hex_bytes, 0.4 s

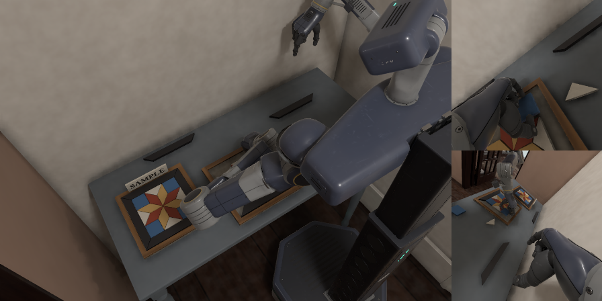R 221 859 1073, 0 100 0, -83 0 -55, 53, tips 15 0 124, 15 93 126, 6 43 74, -10 40 66, -22 39 60. L 36 1093 783, 5 100 3, 51 0 -86, 27, tips 17 -18 107, 16 -76 108, 6 -45 64, -10 -42 57, -22 -41 51. Base. Camera 1133, -6 81 59, 100 8 0

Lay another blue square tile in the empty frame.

8008008008008008007398008008008008008008008008008008008008008008007947E785B8048037F2E0A800800800800800800800800800800800800800800800800800800
